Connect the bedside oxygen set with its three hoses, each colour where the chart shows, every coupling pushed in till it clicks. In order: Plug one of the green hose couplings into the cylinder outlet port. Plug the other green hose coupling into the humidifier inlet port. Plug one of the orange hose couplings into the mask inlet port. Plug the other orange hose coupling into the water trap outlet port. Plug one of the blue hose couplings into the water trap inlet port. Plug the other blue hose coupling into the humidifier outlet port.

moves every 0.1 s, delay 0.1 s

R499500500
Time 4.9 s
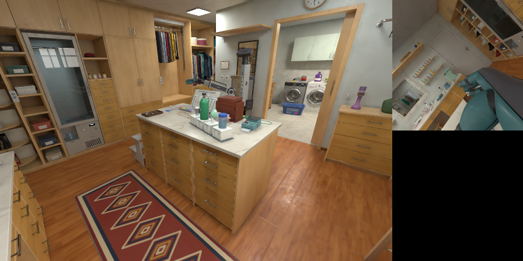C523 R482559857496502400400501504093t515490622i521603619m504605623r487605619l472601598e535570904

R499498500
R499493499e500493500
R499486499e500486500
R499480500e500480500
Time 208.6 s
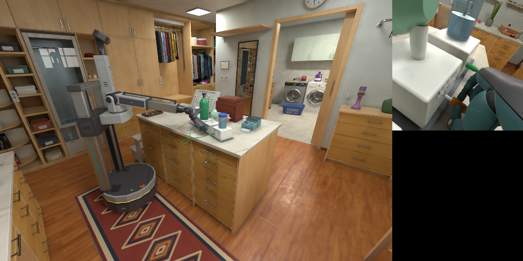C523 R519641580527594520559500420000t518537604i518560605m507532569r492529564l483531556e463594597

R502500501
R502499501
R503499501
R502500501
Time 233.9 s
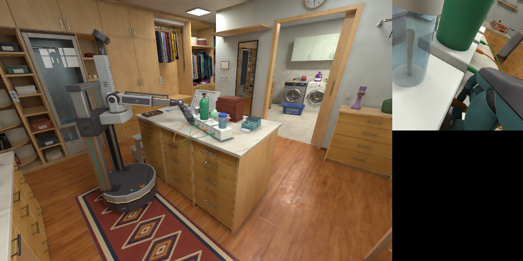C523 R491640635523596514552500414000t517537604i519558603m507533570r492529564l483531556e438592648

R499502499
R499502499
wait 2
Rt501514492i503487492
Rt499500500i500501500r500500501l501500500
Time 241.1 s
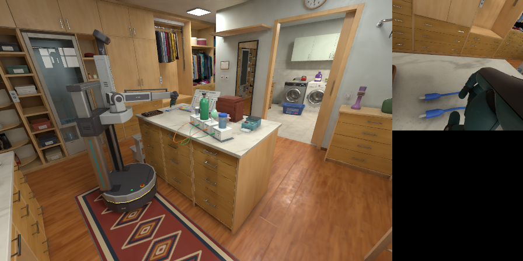C523 R413636779468595495485500599010t517527604i517569605m506536586r491531578l482532570e418590738

R486524495500495501500
R491522495500496500500
R495519496
R497517497
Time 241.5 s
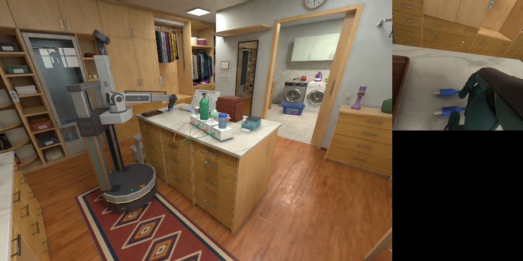C523 R407645778468594493478500598010t517527604i517569605m506536586r491531578l482532570e415598738

R499513498
R500510499
hold
hold
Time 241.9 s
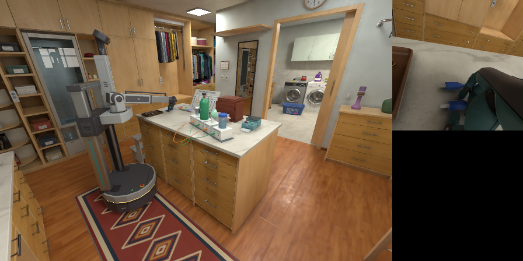C523 R407650777468594493478500598010t517527604i518568605m506536586r491531578l482532570e415602737

hold
R500502499t500502500i500499500
Rt500505500i500496500
R500502500
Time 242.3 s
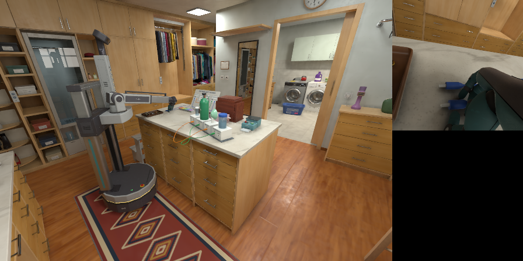C523 R407650777468594493478500598008t518528604i518567605m506536586r491531578l482532570e414602737

Ri501496500
Rt500502500i501496500
Ri501496500
Rt500502500i500495499
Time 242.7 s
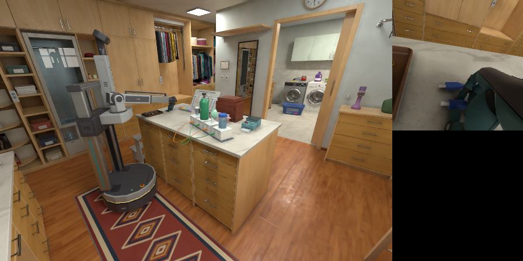C523 R406650777468594493478500598003t518532604i519563605m506536586r491531578l482532570e414602738

R500500499t500501500i499500500
R501493499t501509496i502491495m500500499r500499497l500500499
R501484499t502518490i504483488m500498496r500499496l501499497
R500475500500502500500t502516491l502499496
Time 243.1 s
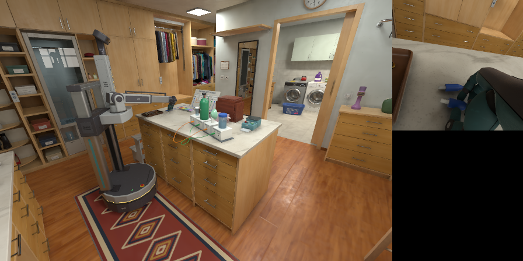C523 R406647777468594493478500598000t518534603i519559603m506536585r491531577l482532569e414598737

R500468502500504501500t501513494i502488494m500498496r500499496l502500496
R499460502500506501500i502490495m500498496r500499496l502500496
R499454503500508501500m500499496r500499496l501499496
R499450503500510502500t501514491i503488492m500499496r500499496l501499496
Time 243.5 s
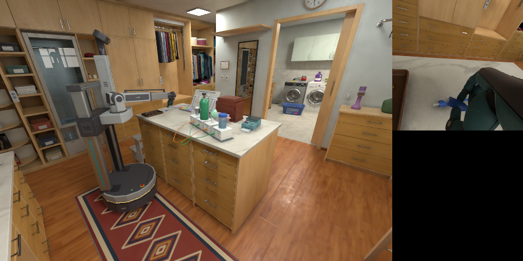C523 R406629779467594495487500599000t518535605i520559604m506533580r491530573l484531563e412584736

R499447503500512502500t502516489i503485490m500499496r500499496l500499496
R499446502500515502500t502519487i504483488m500499496r500499496
R499446501500517503500t502521485i504481486m500499496r500499496l500500498
R499447500500517503500t502523483i505479484m500499496r500500496l500501498
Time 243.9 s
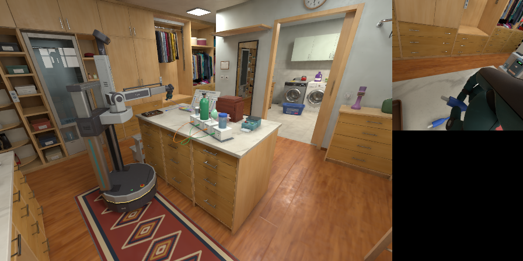C523 R405605780464593503509500600000t518535604i519558603m507532575r491529569l483530559e407564733

R499448499500518503500t503525480i506478481m500500496r500500496
R499450497500519503500r500500496
R499452496501519502500m500501498r500500496
R500455494501518502500m500501498l501500500
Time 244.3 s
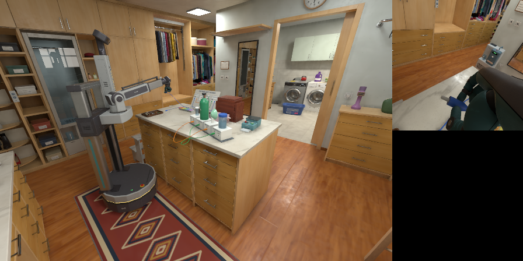C523 R404583780463592514536500593000t518536604i519558603m507532571r492528565l483531557e399545728

R500458492501518503500
R501461491501519503500
R502463489501519502500
R503466487502518502500
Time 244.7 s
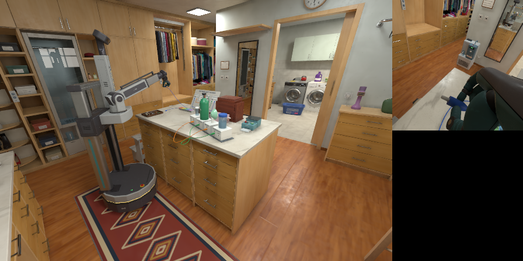C523 R404564777466590526561501579000t518536605i519558603m507533570r492528565l483531556e391531723

R505468485502518501500
R507471482501519501500
R508473480500519501500
R510476477500518500500
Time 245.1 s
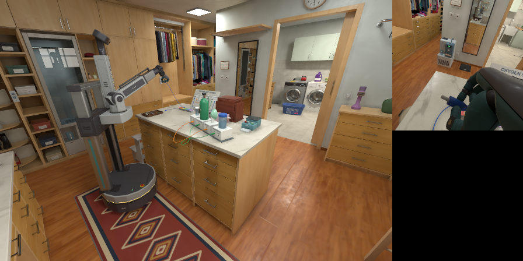C523 R406551770473589537581500558000t518536605i519558603m507533570r492528565l483531556e384520716

R512479475499518500500
R514483473499519500500
R515486472499519500500
R516489470499519500500
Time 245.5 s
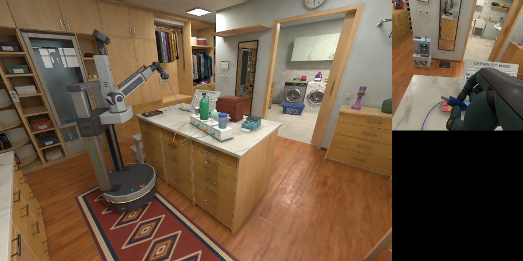C523 R411542758484589543594501533000t518536605i519558603m507533570r492528565l483531556e380513709

R518491469499519500500t503525478i506478482l500500501
R520495467499519500500
R522498465499519499500
R524502462499519500500
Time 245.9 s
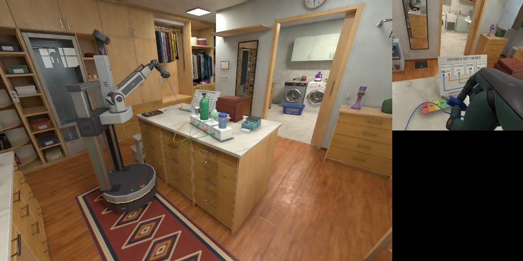C523 R419539744498589546600500505000t519536604i519559604m507533570r492528564l483531556e378511702

R526505460499519500500
R529510458498519500500
R530516457497518500500
R530521458496518500500
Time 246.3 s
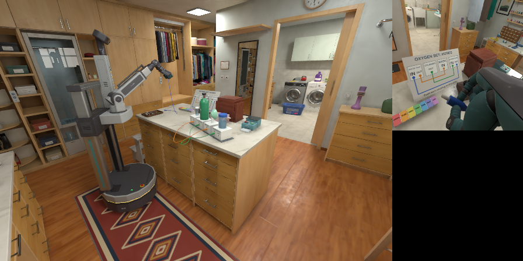C523 R430542726510589544597501477000t519536604i519559604m507533570r492528564l483531556e382514694

R529526459496518501500
R529529460496516501500
R528531461496515501500
R527533461496514501500
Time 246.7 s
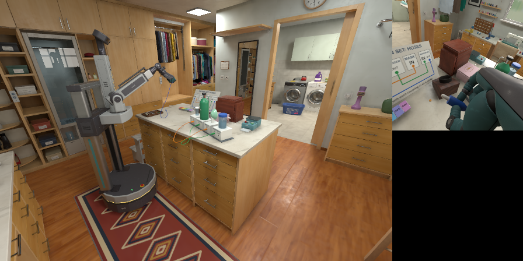C523 R441553708519591537589501453000t519536604i519559604m507533570r492528564l483531556e388522688

R526536462497513501500
R524537462497512502500
R523537462497511502500
R522538463496511502500
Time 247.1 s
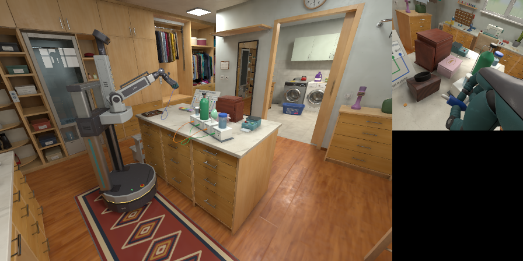C523 R451568691523593530579501438000t519536604i519559604m507533570r492528564l483531556e396534680

R520540463496510502500
R519541463497510502500
R518541464497510502500
R516542464497509502500
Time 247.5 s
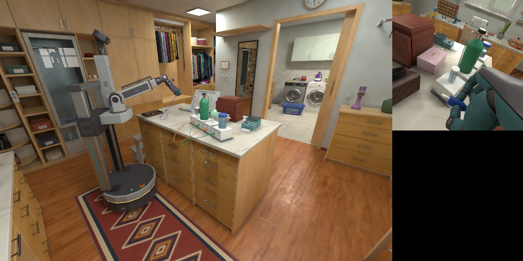C523 R458584675524594523568500427000t519536604i519559604m507533570r492528564l483531556e403546673

R515544465497508503500
R513545465497507503500
R512546466497507503500
R510546467498506503500
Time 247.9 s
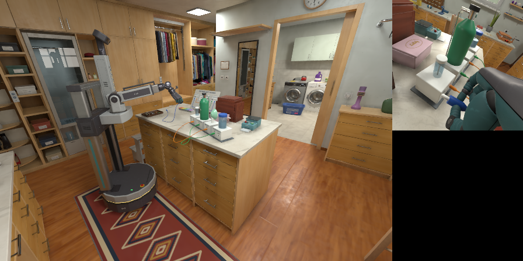C523 R463602660523596517560500420000t519537604i519559604m507533570r492528564l483531556e409560665

R509547468498506503500
R508546469497506503500
R507545471497505502500
R505542474498504502500t501524477i505477482
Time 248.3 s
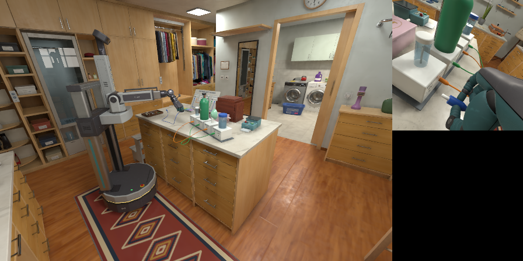C523 R466622647521597513553500415000t520537604i519559604m507533570r492528564l483531556e414575657

R504538476499503502500
R504530481499503502500
R503522486499502502500
R502515491499501501500
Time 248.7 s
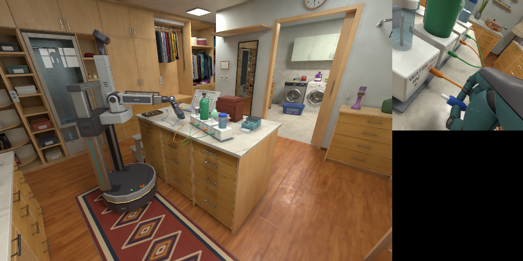C523 R467635639518598511549500413000t519537604i519559604m507533570r492528564l483531556e417586652

R501510494t500521481i504480485r500500498l501500500
Rt499517485i503483489m500499498r500500497l501500498
R500503499t498513489i502487493
Rt499511490i502488494m500499499l501500500
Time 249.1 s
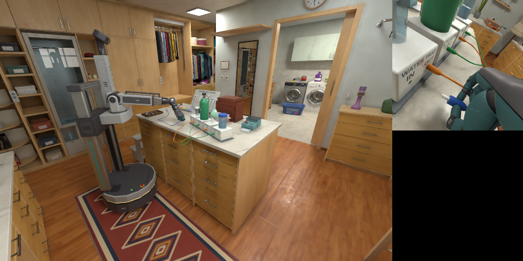C523 R467637637518598510549500413000t518537604i520560605m507532569r492528563l483531554e417587651

Ri502488492r500500499l500500502
hold
hold
hold
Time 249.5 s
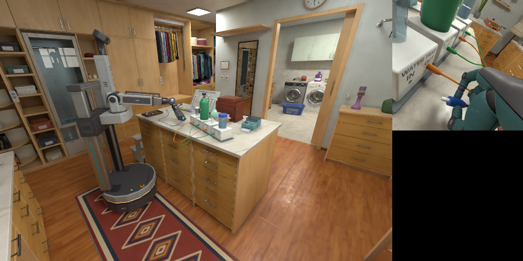C523 R467637637518598510549500413000t516537603i526559605m507532569r492528563l483531555e417588651

Rt502510492i495489494m500501501r500501500
hold
hold
Ri501487492l501500501
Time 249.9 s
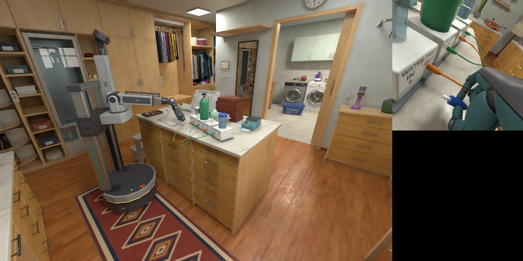C523 R467637637518598510549500413000t517537603i518561605m507532570r492529564l483531556e417588651

hold
hold
R503504501496501499500
R505507502492503498500
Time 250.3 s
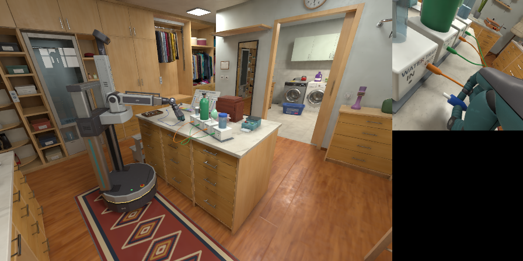C523 R468637637519598508548498413000t518537603i518561605m507532570r492529564l483531556e418588652

R506510503490504497500
R507511505488504496500
R507510505490504497500
R506507504493503498500
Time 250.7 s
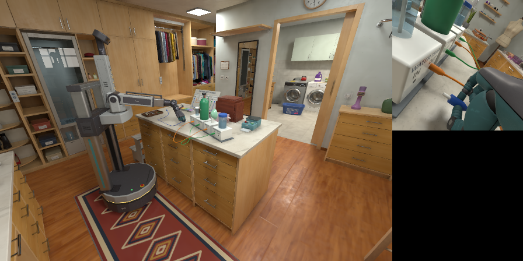C523 R471641639523597491543482411000t518537603i518561605m507532570r492529564l483531556e420595661

Rt501510494
R501502500
R501501500
hold
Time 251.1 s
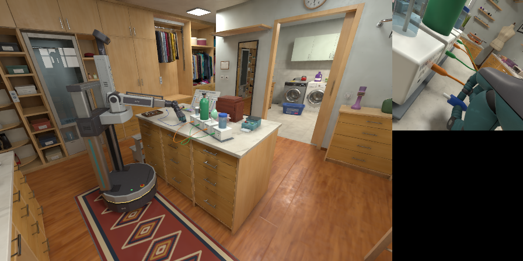C523 R471641639524596488541479411000t518537603i519560605m507532570r492529564l483531556e421597662

R501501500499500500500
R504501501497500500500
R506501503494501500500
R507501503492501499500
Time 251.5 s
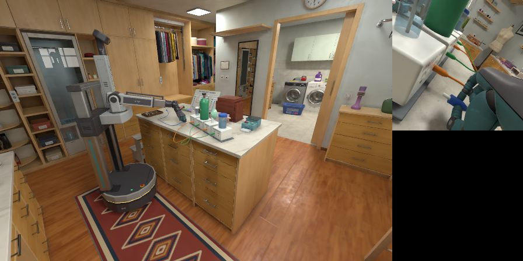C523 R473641640523596483541475412000t518537603i519560605m507532570r492529564l483531556e423598665

R507501503491501499500
R507502503491501500500
R507502504491501500500i503486491
R507502504492501500500
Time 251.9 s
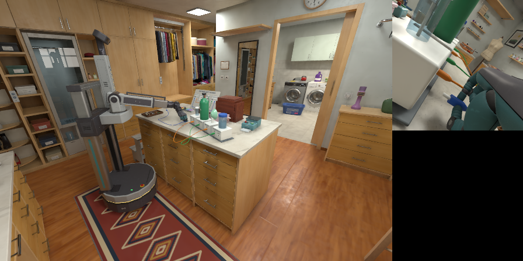C523 R475641641523593470539463416000t518537603i518560605m507532570r492529564l483531556e426602671

R508501504493501500500
R509501505495501499500
R510502505
hold
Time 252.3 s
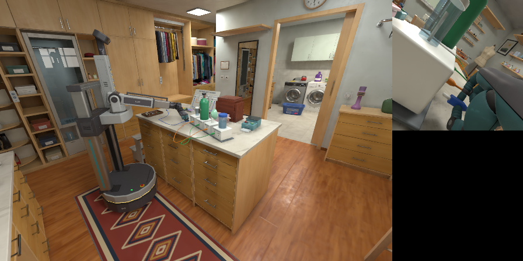C523 R479641643523590463538457418000t518537603i518560605m507532570r492529564l483531556e431604675

R503501500
hold
hold
R502501500500500501500
R503501500500499501500t501509495
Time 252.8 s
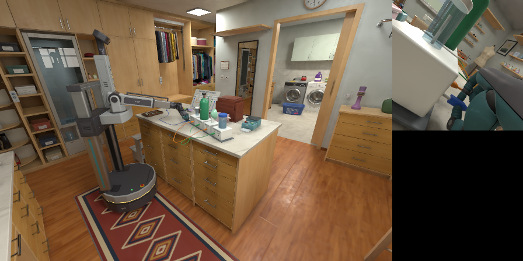C523 R480641643523590463538457418000t518537603i518560605m507532570r492529564l483531556e431604675

R504501501
R504501501
R504502502
R504502502
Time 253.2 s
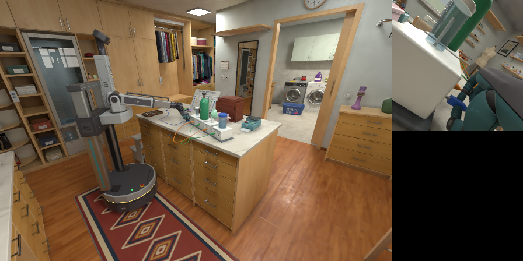C523 R481640644523590463539457419000t518536603i519560605m507532570r492529564l483531556e433604676

R504502501t502513493i504484489
Rt502515491i504482487
Rt503518488i505480484
Rt504520486i506478482
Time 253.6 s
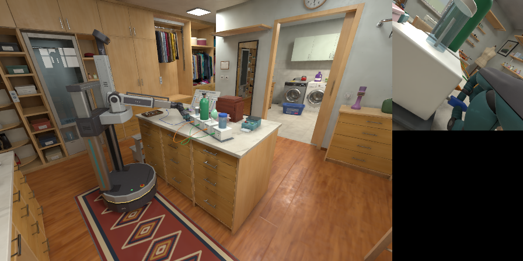C523 R481640644523590463539457418000t517536603i519560605m507532570r492529564l483531556e433604676

R502502501t505524483i507476478
R498502498i506476479
R493502495
R488501492t503523483i505478481
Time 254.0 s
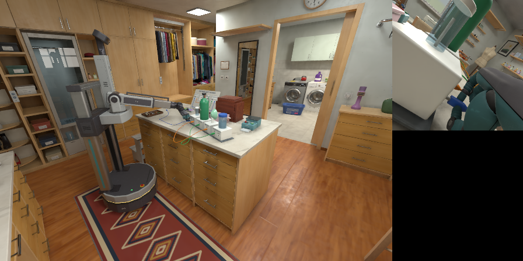C523 R481641644523590464539457419000t518536604i519558604m507532570r492529564l483531556e431604675

R487501491t502519487i504482486m500500499r499500498l500500499
R487501491t501515490i503485489m500499498r500499497
R488501491t501510493i502489492m500499499r500499498
R488501491r500500499l501500501
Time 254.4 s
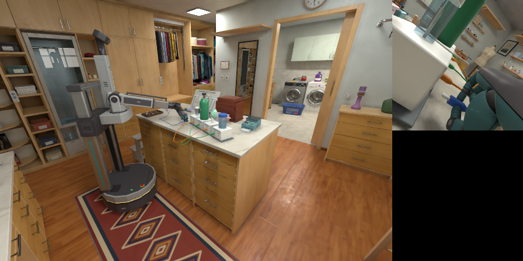C523 R475640640523590463539457419000t518536604i519559604m507532569r492528562l483531555e425604672

R488502491m500501501
R488502492
R490502494
R495501496
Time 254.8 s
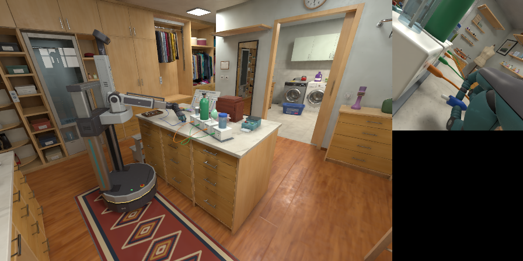C523 R469640637523590463539457419000t518536604i522559604m507532569r492528563l483531555e420603669

hold
hold
R501502500
hold
R505502502500501499500
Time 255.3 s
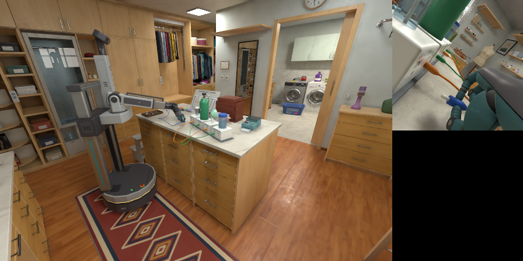C523 R468640637523590463539457419000t518536604i522559604m507533570r492528563l483531555e419603669

R509502504501502498500
R511503505501503497500
R510503505502503497500
R510502505502503497500
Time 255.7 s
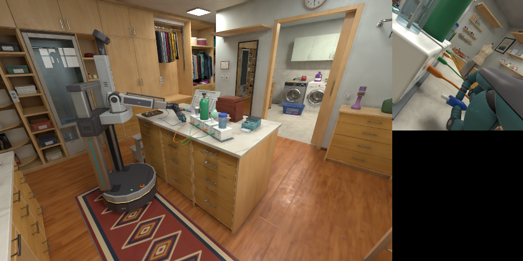C523 R472641638525590463535456417000t518536604i522559604m507533570r492528563l483531555e424604671

R510501505501503496500t502511493i500488492r499500500l501500502
R511502506501502497500
R512502506501501498500
R512502505
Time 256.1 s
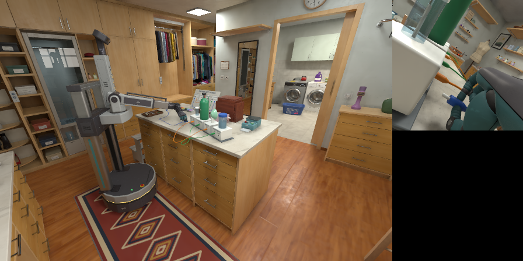C523 R476641641528589464530457415000t519536604i519559604m507533570r492528564l483531556e428605674

R510502505
R506501503
hold
R501501499
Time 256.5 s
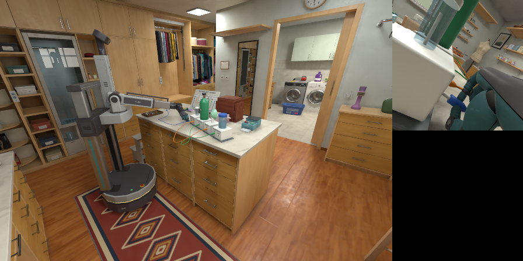C523 R480641643528589464529456415000t519536604i519559604m507533570r492528564l483531556e431605676

hold
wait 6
R500502501500499501500
R500502502500498501500
R501501502500498501500
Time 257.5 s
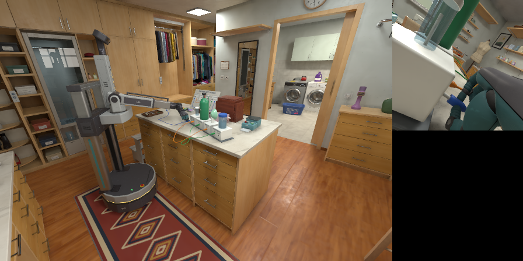C523 R480641643528589465530457415000t519536604i519559604m507533570r492528564l483531556e431605676

R503501502
R504501502
R504501502
R503501501
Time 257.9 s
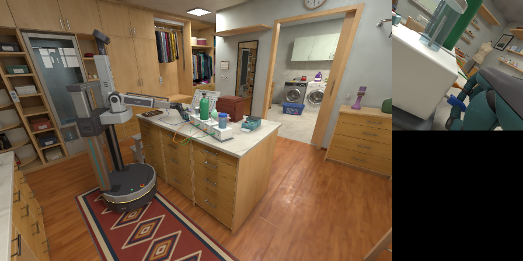C523 R481641644528589465532457416000t519536604i519559604m507533570r492528564l483531556e432605677

R503501499
R504500498
R505500498
R504500499t502514491i503486492l500500501
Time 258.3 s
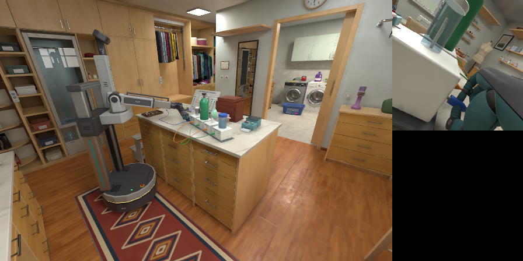C523 R482640644528589465532457416000t518536604i519559603m507533570r492528564l483531556e433605676

Rt502516489i503484490
Rt503519487i504482487
Rt504521484i505480484
Rt504523482i505478482
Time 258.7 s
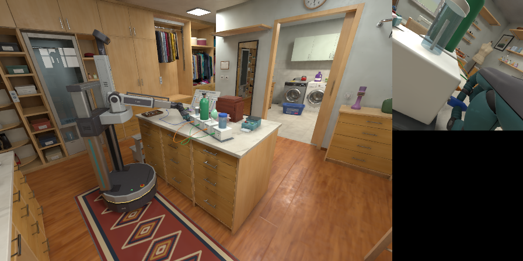C523 R482640644528589465532457416000t517536604i519559604m507533570r492528564l482531556e433604676

Rt505524481i506477481
R503502501
R505502502i506478482
R506502503
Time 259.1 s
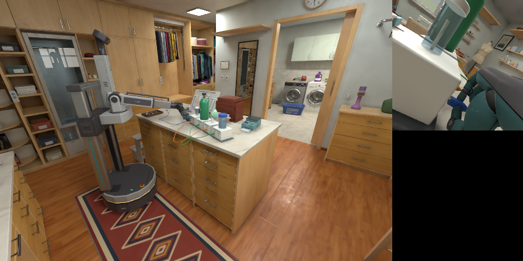C523 R482640645528589465532457416000t517536604i519558603m507533570r492528564l482531556e433605677

R506502503
R506502503
R506502503
R506502503
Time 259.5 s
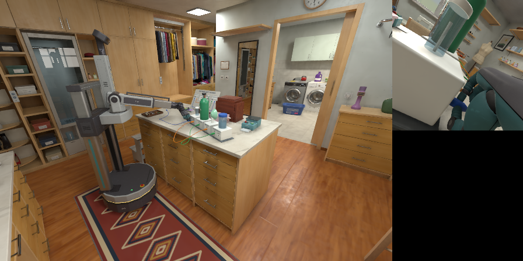C523 R483640645528589465532457416000t517537604i519559604m507533570r492528564l482531556e435605677

hold
hold
R505502503
R505501503
R506501504
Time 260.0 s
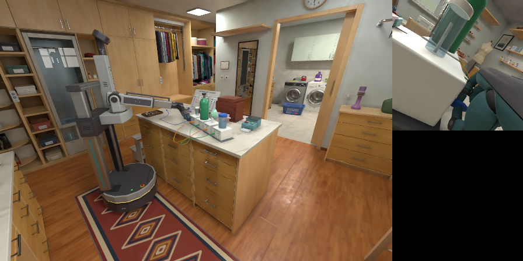C523 R484640646528589465531457415000t516537604i519559604m507533570r492528564l482531556e435605678

R507502504
R508502505t505524481i506477480
hold
R506502503
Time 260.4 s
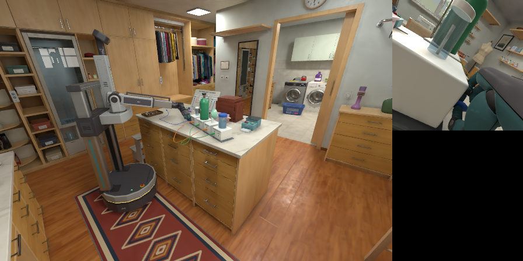C523 R485640646528589465531457415000t516537604i519559604m507533570r492528564l482531556e436605678

hold
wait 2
R503502502
R502502500
R501502499
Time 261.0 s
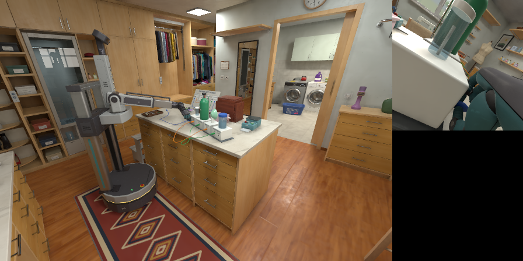C523 R485640646528589465531457415000t515537604i519559604m507533570r492528564l482531556e436604678

R499502498
hold
Rt505522482i505478482l501500500
Rt504520484i504480484
